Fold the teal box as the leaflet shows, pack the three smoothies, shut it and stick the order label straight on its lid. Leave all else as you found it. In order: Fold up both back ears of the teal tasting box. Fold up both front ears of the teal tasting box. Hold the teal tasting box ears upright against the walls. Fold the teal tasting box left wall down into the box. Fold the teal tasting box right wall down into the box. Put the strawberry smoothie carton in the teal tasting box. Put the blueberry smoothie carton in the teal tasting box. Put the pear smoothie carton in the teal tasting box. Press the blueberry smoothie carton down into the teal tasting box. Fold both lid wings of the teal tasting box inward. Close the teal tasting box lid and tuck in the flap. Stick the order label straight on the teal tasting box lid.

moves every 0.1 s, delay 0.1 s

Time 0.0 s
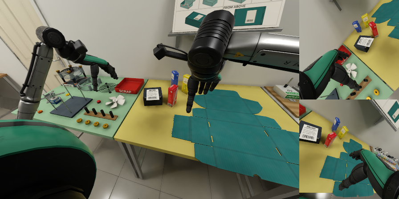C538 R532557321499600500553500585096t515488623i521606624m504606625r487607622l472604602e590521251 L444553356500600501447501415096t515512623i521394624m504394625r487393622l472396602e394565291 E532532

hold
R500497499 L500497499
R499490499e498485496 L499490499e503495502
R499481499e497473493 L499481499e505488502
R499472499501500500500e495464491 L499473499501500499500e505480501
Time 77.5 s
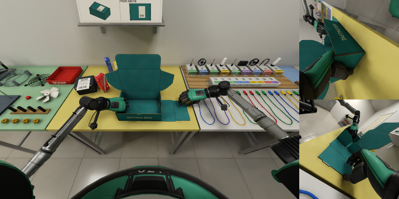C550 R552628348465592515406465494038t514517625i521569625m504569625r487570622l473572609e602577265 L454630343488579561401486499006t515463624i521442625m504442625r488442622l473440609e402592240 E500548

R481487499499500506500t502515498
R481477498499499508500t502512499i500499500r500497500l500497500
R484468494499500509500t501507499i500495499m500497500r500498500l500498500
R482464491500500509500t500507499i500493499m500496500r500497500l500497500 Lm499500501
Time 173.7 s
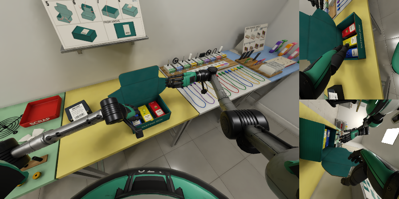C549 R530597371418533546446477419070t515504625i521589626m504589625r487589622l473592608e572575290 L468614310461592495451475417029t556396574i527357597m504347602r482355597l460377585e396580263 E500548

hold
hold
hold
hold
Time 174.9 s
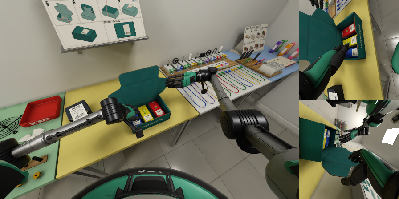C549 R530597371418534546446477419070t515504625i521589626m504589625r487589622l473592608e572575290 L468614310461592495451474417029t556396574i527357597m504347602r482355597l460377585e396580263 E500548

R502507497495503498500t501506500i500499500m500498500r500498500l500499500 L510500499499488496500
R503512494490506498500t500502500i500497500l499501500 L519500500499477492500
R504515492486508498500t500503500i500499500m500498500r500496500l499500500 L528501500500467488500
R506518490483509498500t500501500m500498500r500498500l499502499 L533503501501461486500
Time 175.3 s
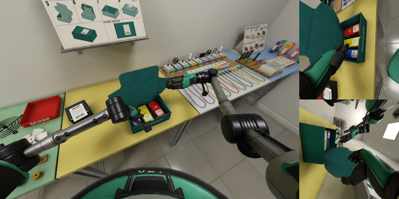C549 R531601369421540547441471425065t515508625i521588626m504588625r487588622l473588610e573578287 L473614310471595486469476408029t556396574i527357597m504347602r482355597l460377585e401583264 E500548

R507520489481510498500t500503500i500497500m500496500r500496500l499498500 L533505501502459486500
R507522488480510499500 L532507503504458487500
R506525488479510500500t500504500m500495500r500496500l500496500 L531508504507457488500e541520495
R507533489480509501500i500497500 L529509509510457490500e542517495
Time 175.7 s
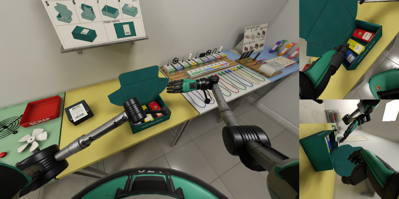C549 R533608365427552545432457440060t515510625i521586626m504584625r487584622l472586610e574585280 L486616310496598480513480403029t556396574i527357597m504347602r482355597l460377585e417594263 E500548

R507540489481508503500t500503500i500497500m500497500r500497500l500497500 L526509515513458492500e552520482
R506542491485506503500i500496500 L523509522514458493500e556517479
R503539493489505503500i500496500m500499500 L520512526513458493500e552509486
R498530496494503501500t500503500i500499500m500498500 L517516532514459493500e545502498
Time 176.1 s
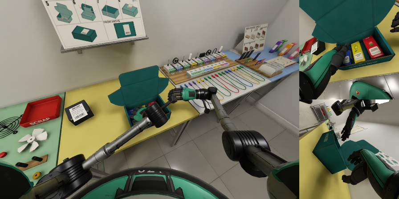C549 R536625361430561537428441463053t515514625i521581626m504580625r487580622l472582610e574588277 L498620318516599502569490429029t556396574i527357597m504347602r482355597l460377585e437601258 E500548

R494521498496501501500t500501500i500499500m500499500 L514521533513463494500e536497506
R491512501 L507524527509475496500e519495511
R491507502 L500525518505487497500e504496508
R490505501 L494524509
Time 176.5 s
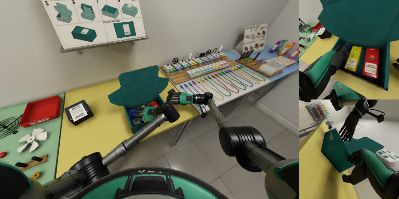C549 R534633360430562536429438467050t515515625i521580626m504579625r487580622l472582610e572586280 L502629330517596523593492463029t556396574i527357597m504347602r482355597l460377585e451600259 E500548

R490503500 L492521503
R493502500 L492515501
R496501500 L495510501
L498505501
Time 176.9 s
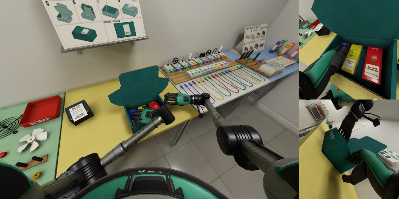C549 R531635361430562536429438467049t515515625i521579626m504579625r487580622l472582610e570586281 L500637332518595525593491465029t556396574i527357597m504347602r482355597l460377585e449601259 E500548

L499502500
hold
R499500500
Ri501502499
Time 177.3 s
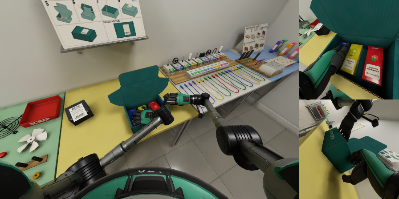C549 R530635360430562535429438467049t515515625i521578626m504579625r487580622l472582610e570586281 L500638332518595525593491465029t556396574i527357597m504347602r482355597l460377585e448601258 E500548

hold
hold
hold
Ri500503501
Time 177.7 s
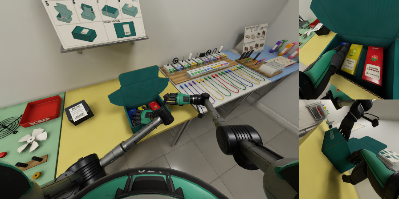C549 R530635361430562535429438467049t515515625i521578625m504579625r487580622l472582610e570586281 L500638332518595525593491465029t556396574i527357597m504347602r482355597l460377585e448601258 E500548

L500500500
L500502500
L500503500
L500504500
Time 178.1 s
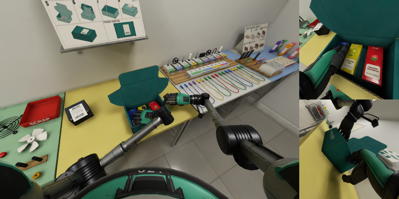C549 R530635361430562535429438467049t515515625i521579625m504579625r487580622l472582610e570586281 L500638332518595525593491465029t556396574i527357597m504347602r482355597l460377585e448601258 E500548

Ri501503500 L500504499
L499504499m500499500
Ri501504500 Lr500502502
Lm500501502
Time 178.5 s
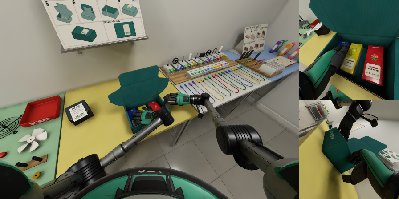C549 R530635361430562536429438467049t515515625i521578625m504579625r487580622l472582610e570586281 L500639332517595525593492465030t556396574i527357597m505346600r482354595l460377585e449601258 E500548

L500502500r500503503
L500503500m499502503r500503503
L500503500
L501503501
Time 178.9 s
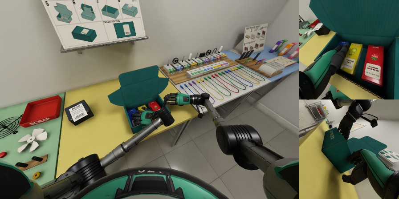C549 R530635361430562536429438467049t515515625i521579625m504579625r487580622l472582610e570586281 L500639332517595525593493465030t556396574i527357597m505345601r483354595l460377585e449601258 E500548

Ri500504500 L502503501m499504504r500503504
L503503501m499505505
L503503501m499504503
Ri501505501 L504503502m499502501r499504505
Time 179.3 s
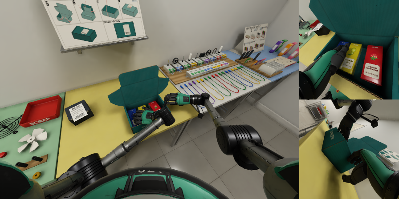C549 R530635361430562536429438467049t515515625i521578625m504579625r487580622l472582610e570586281 L500640332516595525593493465030t556396574i527357597m505346602r483353595l460377585e450601259 E500548

L505503502m498502501r499505506
L505503502m499503503r499506507
L505503502m499502503
L506503502m500504505r500507509
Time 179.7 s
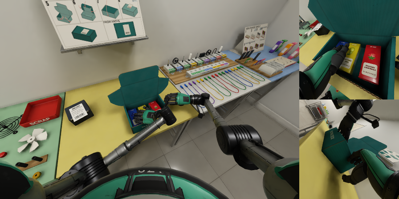C549 R530635361430562536429438467049t515515625i521579626m504579625r487580622l472582610e570586281 L502640333516596525594494465030t556396574i527357597m504346600r482352594l460377585e451600259 E500548

Ri500506500 L506502502m500503503r500508509
L505502502m500503504r500509510
Ri501506499 L503503501m500502503r500509510
Ri501506499 L502504500
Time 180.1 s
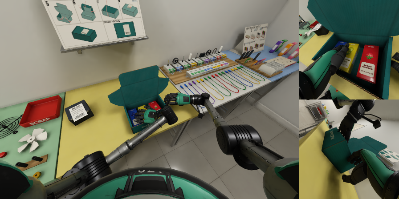C549 R530635361430562536429438467049t515515625i521579626m504579625r487580622l472582610e570586281 L503640334516596525594494465029t556396574i527357597m504347602r482353595l460377585e453600260 E500548

Lm501502503r500508509
Lr500509510
hold
Lm501503503r500510510
Ri501506501
L501503500
L501500500m501502502r500510510
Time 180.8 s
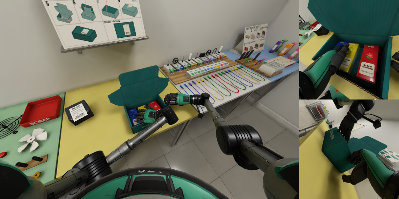C549 R530635361430562536429438467049t515515625i521579625m504579625r487580622l472582610e570586281 L503640334515596525594494465029t556396574i527357597m504347602r482354596l460377585e453600260 E500548

L501495499e494499504
L501487498m501501501e491497509
L500479496499501498500m500499499e491497508
R503498499 L497471490497506499500m500498498r500501501e489499504
